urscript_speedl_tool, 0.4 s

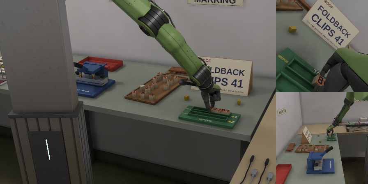R 263 771 1526, 12 99 -3, 48 -3 88, 14, tips 15 26 124, 15 67 126, 7 43 69, -11 42 60. Base. Camera 813, -3 41 91, 100 6 0

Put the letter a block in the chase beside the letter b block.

speedl(in_tool([0.002, 0.040, -0.071, 0.10, 0.16, 0.16]), a=5)
rq_move(211)
set_thumb([0.000, -0.006, 0.000])
set_index([0.000, 0.006, -0.002])
set_middle([0.002, -0.004, 0.002])
set_ring([0.002, -0.006, 0.009])
set_base([0.000, 0.000, 0.000])
